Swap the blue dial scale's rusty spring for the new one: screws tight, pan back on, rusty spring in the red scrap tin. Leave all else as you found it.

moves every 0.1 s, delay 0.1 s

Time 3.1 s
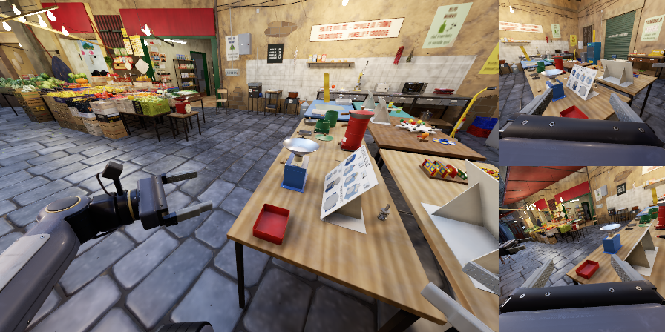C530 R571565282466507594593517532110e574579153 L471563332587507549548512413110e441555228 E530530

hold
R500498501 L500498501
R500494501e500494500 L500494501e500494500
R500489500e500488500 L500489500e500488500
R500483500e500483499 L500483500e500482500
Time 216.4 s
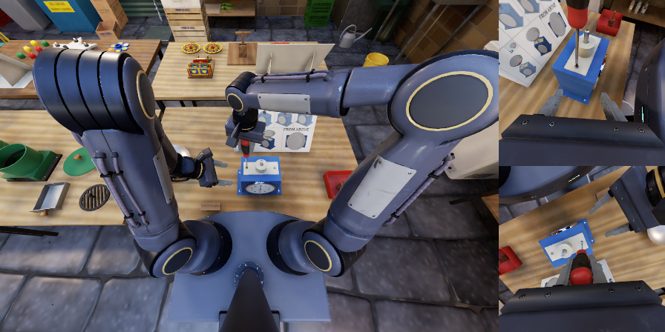C562 R497623333500600500408500540029e557536293 L478653323567572520529500404072e454536295 E500562

R500503499500559501500
R500503499500560500500
R500503499500561500500
R500503499500560500500
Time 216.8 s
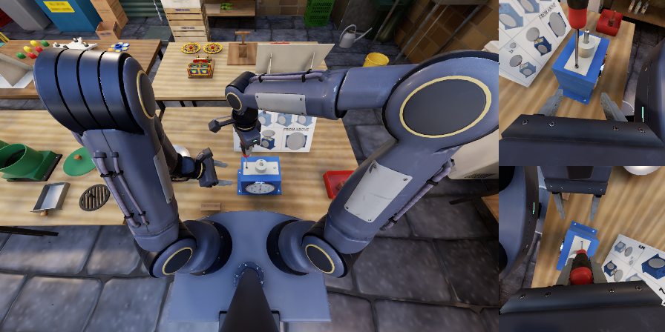C562 R496623333500600500478500598029e553533288 L478654323567572520529500404072e454536295 E500562

R501503498500555501500
R501503498501536500500
hold
R500503499500503500500
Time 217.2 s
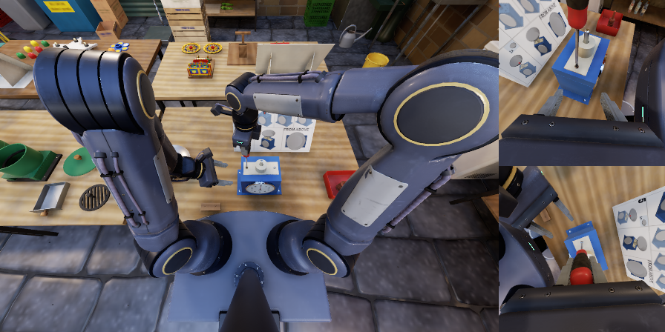C562 R497623333500600501530499596029e550532286 L478654323567572520529500404072e454536295 E500562

hold
R501502499
R501498499
R501494499500497500500
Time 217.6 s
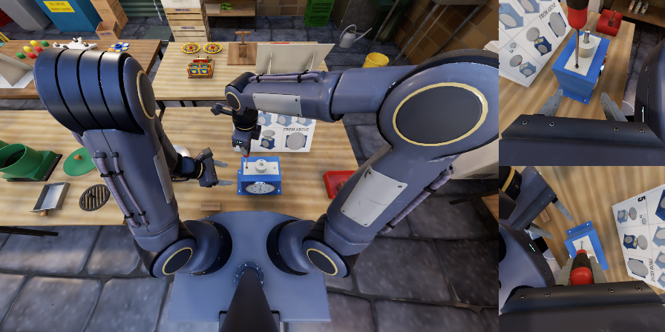C562 R497623333500600500530500595029e550532285 L478654323567572520529500404072e454536295 E500562

R500494499500478500500
R500496499500456500500
R500499499500443500500e511505510
R500499499500441500500
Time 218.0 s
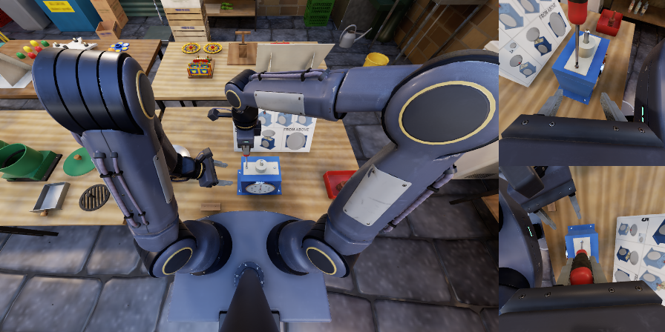C562 R497622333500600500489500599029e552533286 L478653322567572520529500404072e454536295 E500562

R500499499500442500500
R500499499500442500500
R500500499500441500500
R501500499500442500500
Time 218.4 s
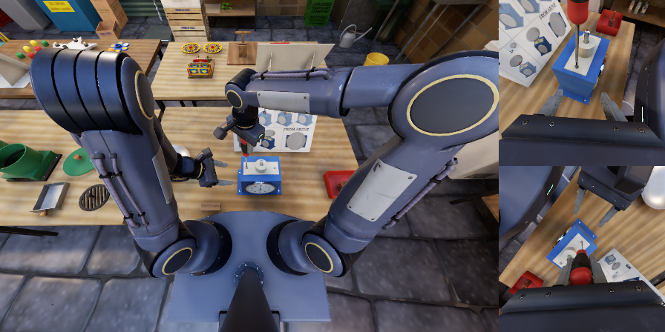C562 R497622333500600500414500550029e557535291 L478653322567572520529500404072e454536294 E500562

R501500499500441500500
R500499499500441500500
R500499498500441500500
R500499499500442500500e509508513
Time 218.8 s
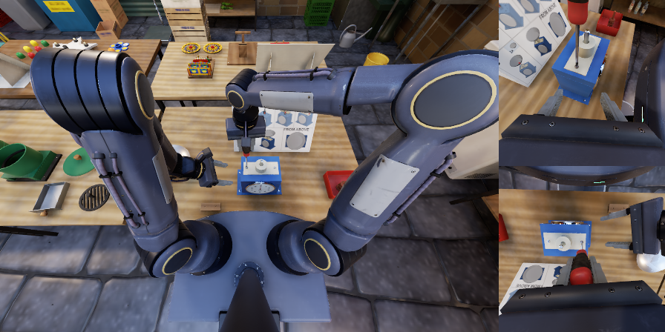C562 R497622333500600500405500470029e560537294 L478653322567572520529500404072e454536294 E500562

R500500499500440500500
R500500499500441500500
R501499499500442500500
R500499499500442500500
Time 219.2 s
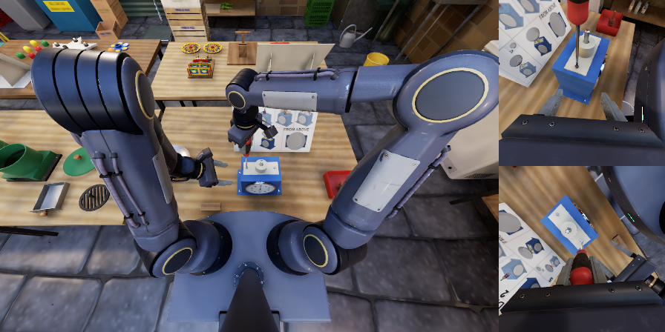C562 R497622332500600500460500408029e563540299 L478653322567572520529500404072e454536294 E500562

R500500499500442500500
R500500499500441500500e509511514
R500500498500442500500
R501499499500442500500
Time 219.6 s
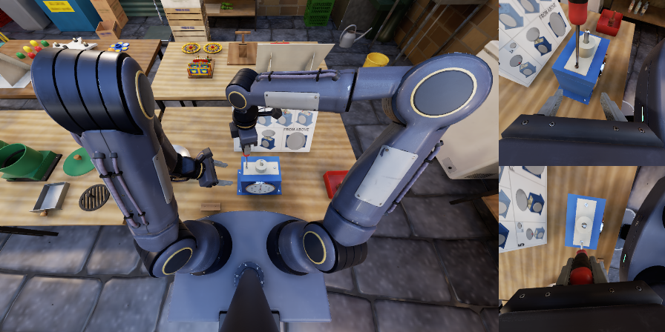C562 R497622332500600499541499409029e567544304 L478653322567572520529500404072e454536294 E500562

R500499499500442500500
R500499499501442500500e509515515
R500500499501441500500
R501500499500441500500
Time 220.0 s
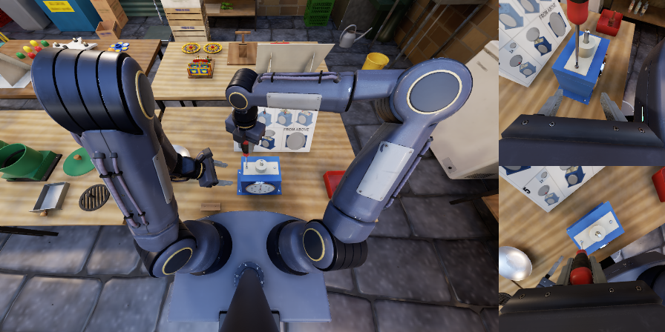C562 R497622332501600500591499459029e569548308 L478653322567572520529500404072e454536294 E500562

R500500499500441500500
R500499499500442500500
R500499498500441500500
R500500499500442500500e505521517
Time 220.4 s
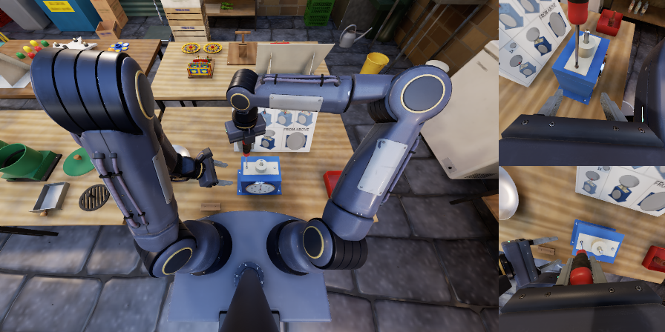C562 R497622332500600500587499550029e572556315 L478653322567572520529500404072e454536294 E500562

R500500499500441500500
R500500499500445500500
R500501499500465500500
R500503499
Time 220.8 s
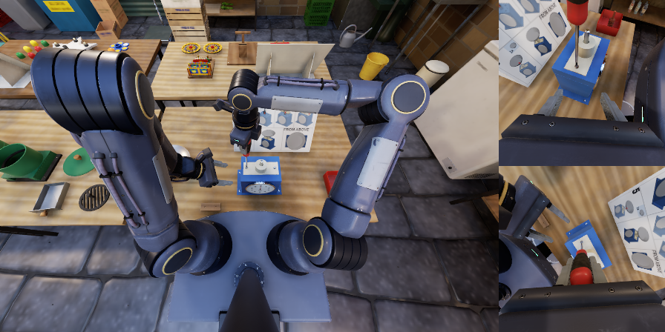C562 R497622332500600500532500595029e574564321 L478653322567572520529500404072e454536294 E500562

R500504499500498500500
R500504498500504500500
R500503499500523500500
R500503499500544500500e498488492
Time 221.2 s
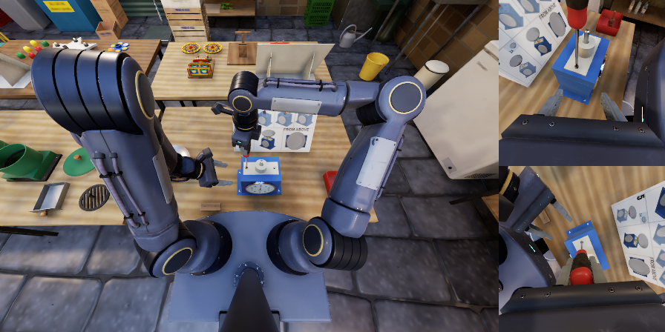C562 R497623333500600500541500591029e574563321 L478653322567572520529500404072e454536294 E500562

R500503499500557500500
R500503499500559500500
R500503499500559500500
R500503498500561500500e494484486
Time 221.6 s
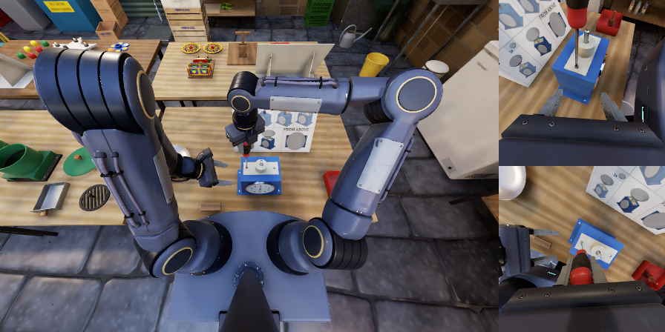C562 R496624333500600500595500532029e572555315 L478654322567572520529500404072e454536295 E500562

R500503498500559500500
R501503498500559500500
R501503499500559500500
R500503499499560500500
